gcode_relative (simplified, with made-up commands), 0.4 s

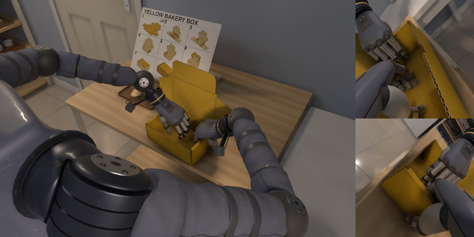R 542 -110 799, 19 5 -98, -7 100 4, 6, tips 16 38 123, 21 60 125, 4 58 125, -12 59 121, -28 57 109. L 542 26 798, 12 -2 -99, 2 100 -1, 38, tips 11 -21 124, 21 -75 125, 4 -74 125, -12 -75 121, -27 -78 109. Base. Camera -24 -417 1500, 60 45 -66, 56 -82 -5

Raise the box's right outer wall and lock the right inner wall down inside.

T1 G91 G1 X-1.5 Y-0.1 Z2.1 A1.6 B-9.7 C-3.8 S0.0
T1 M100 (little) -0.2 -1.7 0.0
T2 G91 G1 X0.0 Y0.0 Z0.0 A0.0 B0.0 C0.0 S40.0
